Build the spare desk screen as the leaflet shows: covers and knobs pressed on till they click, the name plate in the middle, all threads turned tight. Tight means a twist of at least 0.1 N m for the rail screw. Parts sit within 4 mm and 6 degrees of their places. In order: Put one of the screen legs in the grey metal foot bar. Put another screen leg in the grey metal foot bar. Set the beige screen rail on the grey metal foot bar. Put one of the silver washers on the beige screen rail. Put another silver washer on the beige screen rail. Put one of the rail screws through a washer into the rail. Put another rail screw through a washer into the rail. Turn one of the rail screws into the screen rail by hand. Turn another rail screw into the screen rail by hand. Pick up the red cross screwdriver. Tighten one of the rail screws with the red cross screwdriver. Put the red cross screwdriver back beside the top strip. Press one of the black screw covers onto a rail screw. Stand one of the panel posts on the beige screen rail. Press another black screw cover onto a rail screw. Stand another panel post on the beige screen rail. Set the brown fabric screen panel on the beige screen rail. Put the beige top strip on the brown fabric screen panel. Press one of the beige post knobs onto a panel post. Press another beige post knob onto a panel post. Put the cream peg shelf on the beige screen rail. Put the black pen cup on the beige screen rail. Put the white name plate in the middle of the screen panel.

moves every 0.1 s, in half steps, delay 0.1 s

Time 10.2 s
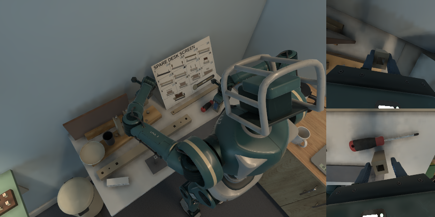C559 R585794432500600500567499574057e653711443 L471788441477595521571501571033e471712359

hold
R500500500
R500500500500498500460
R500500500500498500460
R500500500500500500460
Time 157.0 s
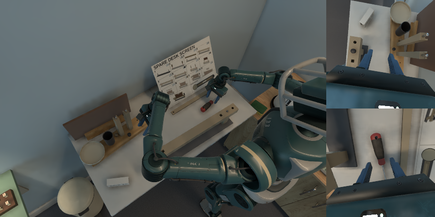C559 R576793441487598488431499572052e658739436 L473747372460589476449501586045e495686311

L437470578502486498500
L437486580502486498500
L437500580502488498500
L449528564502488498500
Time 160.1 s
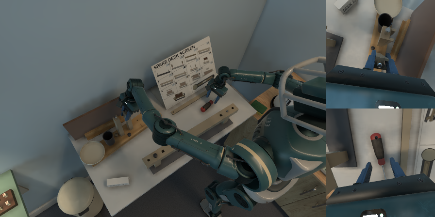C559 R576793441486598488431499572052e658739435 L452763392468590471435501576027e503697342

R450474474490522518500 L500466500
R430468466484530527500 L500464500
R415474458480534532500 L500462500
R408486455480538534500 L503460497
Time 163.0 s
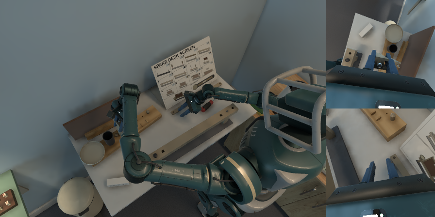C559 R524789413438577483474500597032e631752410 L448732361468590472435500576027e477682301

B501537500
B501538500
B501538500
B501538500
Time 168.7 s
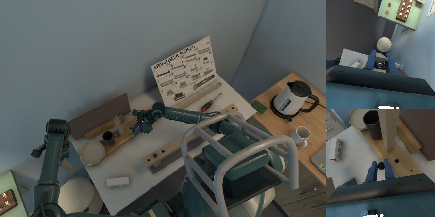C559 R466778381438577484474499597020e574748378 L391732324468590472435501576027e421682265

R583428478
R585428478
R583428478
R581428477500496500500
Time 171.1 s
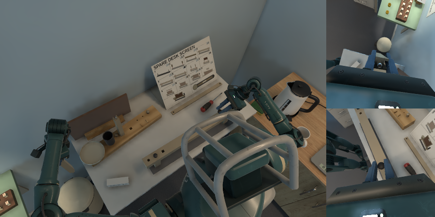C559 R578757401439576478466500594020e647741352 L391732324468590472435500576027e421681265

R571546551500498498500e524470503
R554534541e515478507
R533522526
R516512512
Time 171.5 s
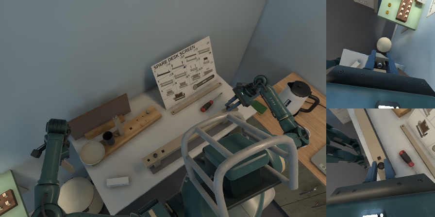C559 R589764409440576477465500594020e650737353 L391732324468590472435500576027e421682265

R505504503
hold
hold
R498512500
R498524498
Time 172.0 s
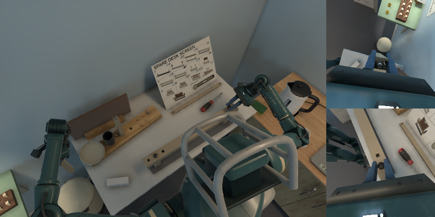C559 R590765410440577478465500594020e650737353 L391732324468590472435500576027e421682265

R498528498
R498526500
R498520500
R500512500
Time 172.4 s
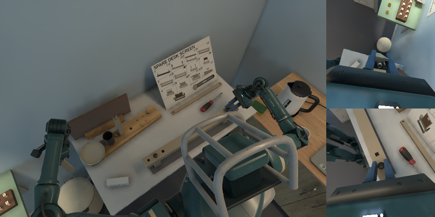C559 R589771409440577477465500594020e650739352 L391732324468590472435500576027e421682265

R500510500
R500510500
R500510500
R500510500
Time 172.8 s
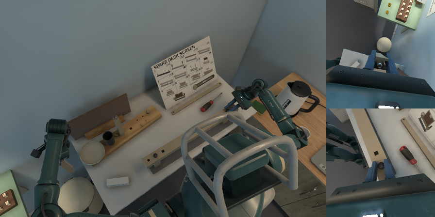C559 R589772409440577478465500594020e649739352 L391732324468590472435500576027e421682265

R500514500
R500516500
hold
hold
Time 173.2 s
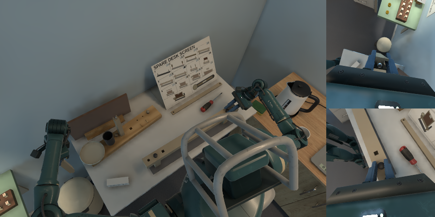C559 R589773409439576478465499594020e649739352 L391733323468590472435500576027e421682265

hold
R500512500
R500508500
R500506500
R500502500498500498512
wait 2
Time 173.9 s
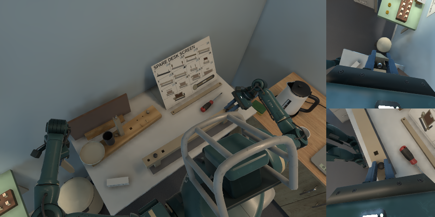C559 R589773409440577477465501594020e649739352 L391733324468590472435501576027e421682265

hold
hold
hold
hold
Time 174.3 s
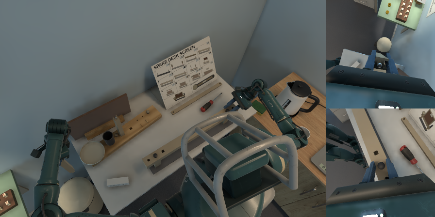C559 R589773409440577477465501594032e649739352 L391732324468590472435500576027e421682265

hold
R502498500
R509488504
R513478505
R493470505502498500500
R465466500502494498513
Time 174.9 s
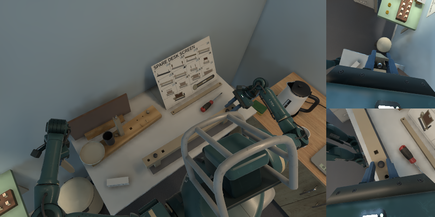C559 R591771410440577477465500594032e650738352 L391732324468590472435500576027e421682265

R431470495501492496500
R408478491501492496500e474498543
R398482489503492497500e465504547
R396482489502492498500e458506550
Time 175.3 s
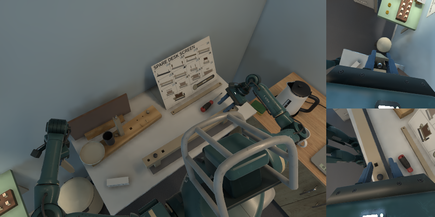C559 R578765409443578475460500592045e647736360 L391732324468590472435500576027e421682265

R396480489502492498500e447510552
R396480489502492498500e435516551
R396482487503492497500e425520549
R394482486503492497500e416522547
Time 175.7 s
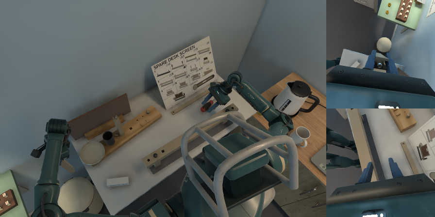C559 R553760407447581473454500589045e632739374 L391732324468590472435500576027e421681265

R396482489503492497500
R396482489502492498500
R398482489502492498500
R398482489503492497500
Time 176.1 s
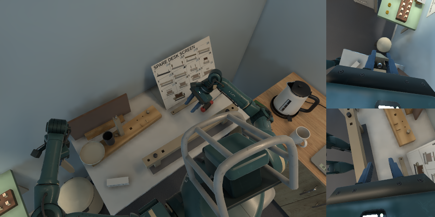C559 R530756404451582471448500586045e612742383 L391732324468590472435500576027e421682265

R398480489503492497500
R398482487503494497500
R398482487502494498500
R398482489502492498500e398480508
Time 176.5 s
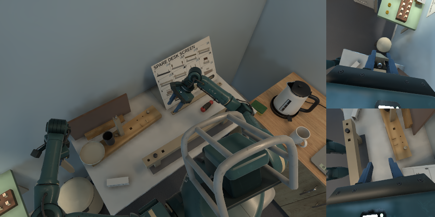C559 R508753402456584470443500582045e590739388 L391732324468590472435500576027e421682265

R398482489503492497500e395474503
R398482487503492497500
R406484489502492498500
R416486491502494498500
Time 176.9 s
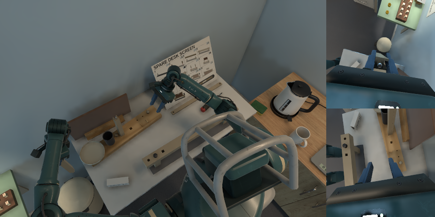C559 R486749399460586468438501579045e568731388 L391733324468590472435500576027e421682265

R436488494502496498500
R458492497
R478496499502498500500
hold
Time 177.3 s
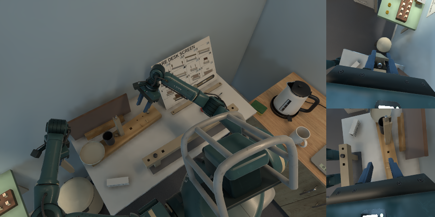C559 R474747398462587468436501577045e558725387 L391733324468590472435500576027e421682265

hold
hold
hold
hold
B501504500
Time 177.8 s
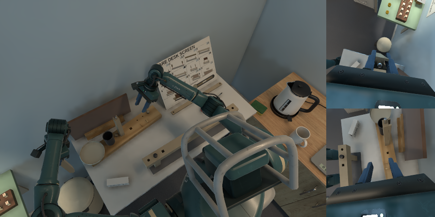C559 R474746398462587468435500576045e558725387 L391732324468590472435500576027e421682265

B502510500
B504518500
B506524500
B507529500
